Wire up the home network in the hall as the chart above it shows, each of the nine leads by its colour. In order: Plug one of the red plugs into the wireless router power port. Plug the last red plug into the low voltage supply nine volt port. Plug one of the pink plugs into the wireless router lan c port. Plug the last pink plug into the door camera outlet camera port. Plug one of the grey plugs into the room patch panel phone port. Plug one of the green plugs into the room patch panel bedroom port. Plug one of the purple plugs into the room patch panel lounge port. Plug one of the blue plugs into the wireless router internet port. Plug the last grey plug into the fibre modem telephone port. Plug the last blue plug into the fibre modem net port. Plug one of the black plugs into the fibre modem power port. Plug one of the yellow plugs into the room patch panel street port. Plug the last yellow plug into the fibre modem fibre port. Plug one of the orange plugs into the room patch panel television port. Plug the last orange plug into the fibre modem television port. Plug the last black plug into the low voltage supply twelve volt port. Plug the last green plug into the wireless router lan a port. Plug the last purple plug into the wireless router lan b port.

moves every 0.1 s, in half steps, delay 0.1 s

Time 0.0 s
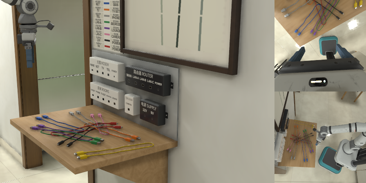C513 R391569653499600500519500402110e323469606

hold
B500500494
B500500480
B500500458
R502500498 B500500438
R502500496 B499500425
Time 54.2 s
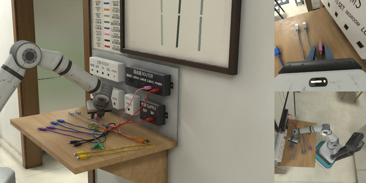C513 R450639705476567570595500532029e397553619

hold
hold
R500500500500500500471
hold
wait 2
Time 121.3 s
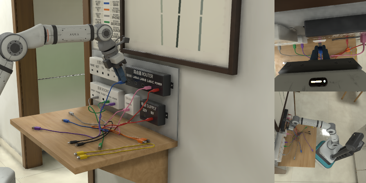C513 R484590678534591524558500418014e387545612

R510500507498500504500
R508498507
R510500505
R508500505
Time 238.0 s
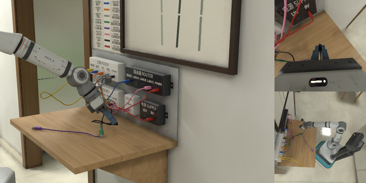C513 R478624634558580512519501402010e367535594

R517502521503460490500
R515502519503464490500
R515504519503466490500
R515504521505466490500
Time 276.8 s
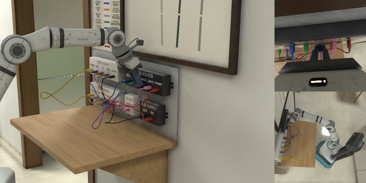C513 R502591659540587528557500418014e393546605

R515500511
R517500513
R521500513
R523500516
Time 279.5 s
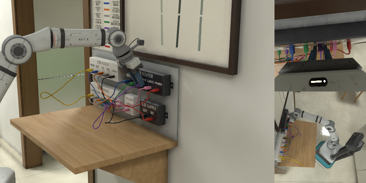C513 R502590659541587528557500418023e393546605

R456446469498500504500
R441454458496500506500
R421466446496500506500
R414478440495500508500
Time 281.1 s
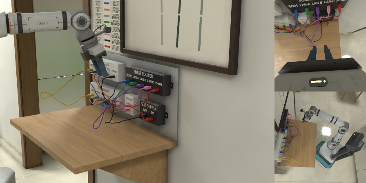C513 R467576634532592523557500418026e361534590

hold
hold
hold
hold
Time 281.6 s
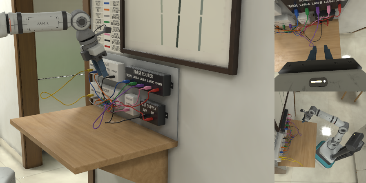C513 R467576634532592523557500418026e361534590

done
